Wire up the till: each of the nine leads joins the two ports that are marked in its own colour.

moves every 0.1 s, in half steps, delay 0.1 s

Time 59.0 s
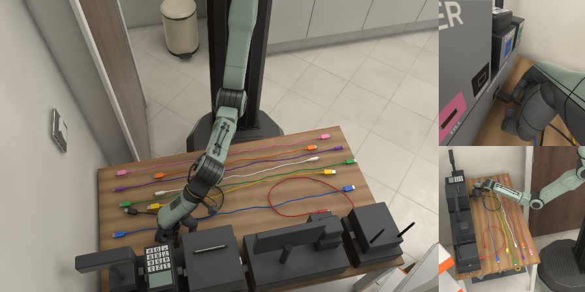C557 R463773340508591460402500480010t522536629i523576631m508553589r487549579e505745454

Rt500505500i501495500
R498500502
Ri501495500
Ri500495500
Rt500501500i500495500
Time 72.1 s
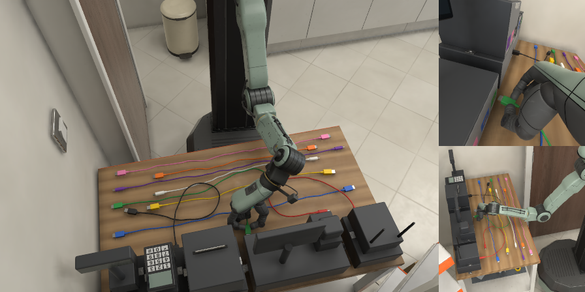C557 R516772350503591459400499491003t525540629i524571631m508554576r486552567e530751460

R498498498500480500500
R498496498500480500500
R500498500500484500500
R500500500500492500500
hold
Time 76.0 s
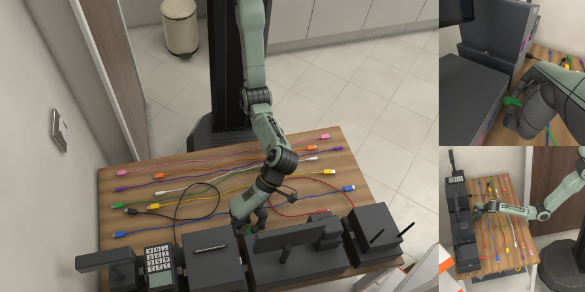C557 R517772346510591460403499475002t522542628i524571631m508554576r486552567e528751460

hold
hold
hold
hold
hold
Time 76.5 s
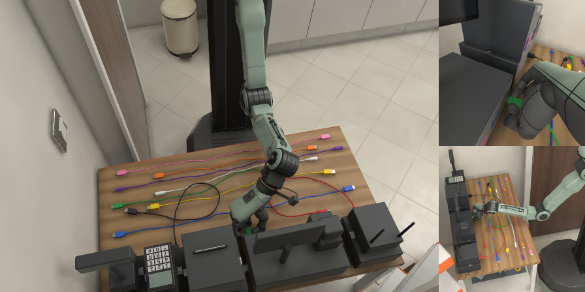C557 R517773344510591460403499475001t521543627i524572631m508554576r486552567e528750459

hold
hold
hold
hold
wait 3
R508500500
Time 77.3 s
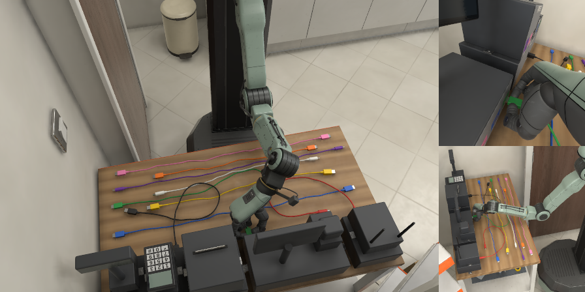C557 R517773344510591460403499475001t522543627i524571631m508554576r486552567e528750459

R504500508t504520489i505477486
R501500516t503516492i504480489
R499500520t502513493i503484491
R493500520t501510495i502487493m500501499
R489500518t501506498i502492496m500501498r500501498
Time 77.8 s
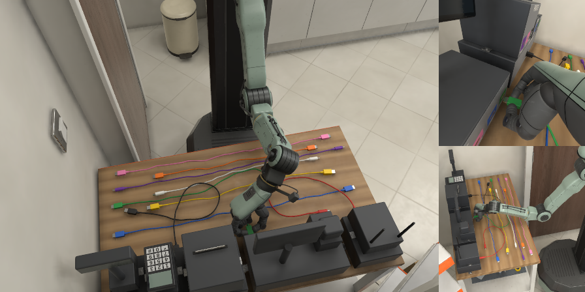C557 R518773347510591460403499474002t522542628i524571631m508554576r486552567e528752462

R490500510t501504499i501494498r500501499
Rt501504499m500499500
R502500500i501495497r500500501
Ri501495497m500500501
Rm500500501r500499501
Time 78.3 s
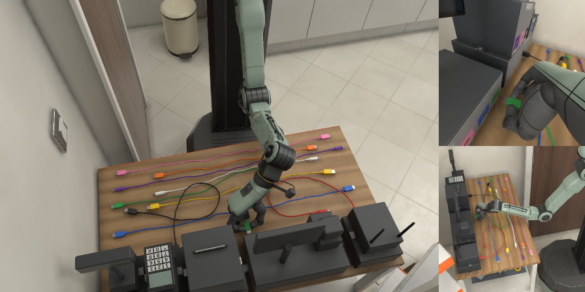C557 R516773350510591460403499474004t522540629i524571631m508554574r486553566e527754464

R502500500m500500501
R502500498498502500500i501495498m500500501
R502500492492504498500
R502500488486506497500
R502502488484506497500
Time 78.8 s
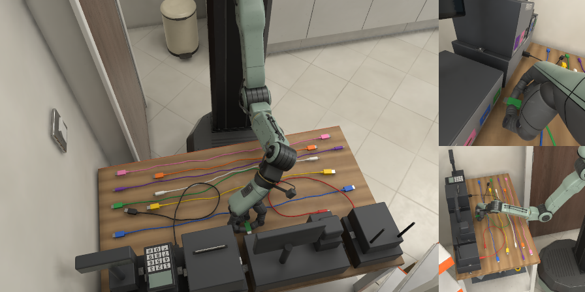C557 R516773349510590458403499475004t522540629i524571631m508554576r486552567e527754464

R502502492488504498500
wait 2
Rm500500501r500500501
hold
R500500498498500500500t501507497i501493497
R500498496
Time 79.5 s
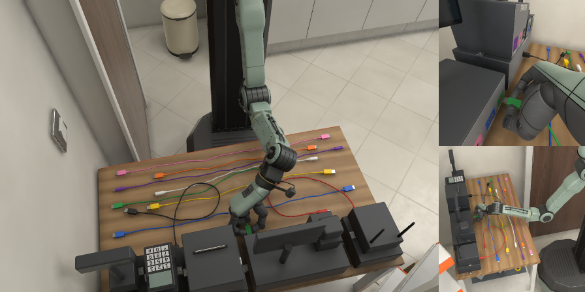C557 R516773346510586450402498479004t522540629i524571631m508554576r486552568e528755466

R500500494498502498500m500500499
R500500492r500500499
R500500494
R502498494
R502500494
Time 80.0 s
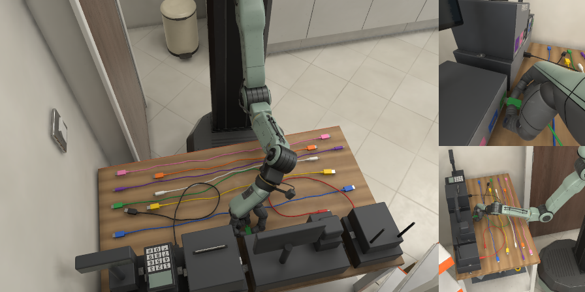C557 R516773345510585449402499479003t522540628i524571631m508554576r486552567e528754465

R502500494
R502500494t502508496i502492496
Rt502509496i502491495
Rt503510496i502489495
R502498496t503511495i502488494
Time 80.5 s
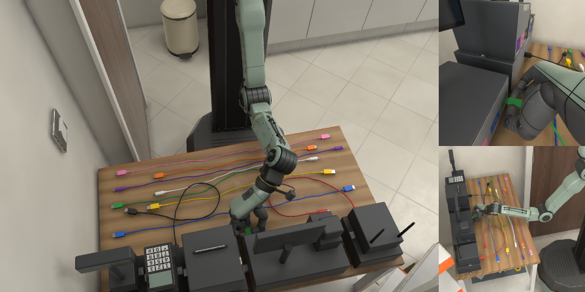C557 R516773344510585449402499480003t521541628i525571631m508554576r486552567e528754464

Rt503513494i502487493
R504500494t504520490i504480489m500500501r500500501
R508500490t505525486i505475483
R510498488
R509498486t505525486m500500499
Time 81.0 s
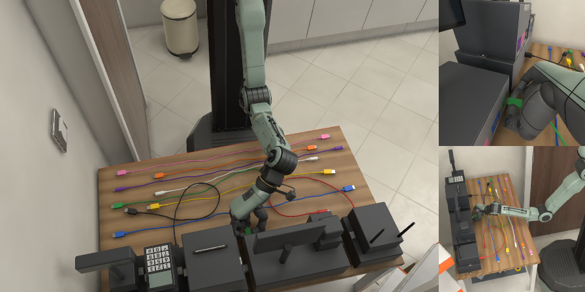C557 R517773344510585449402499480002t520541627i524570630m508554576r486552568e528753464

R509498486r500500499
hold
R510500488
hold
hold
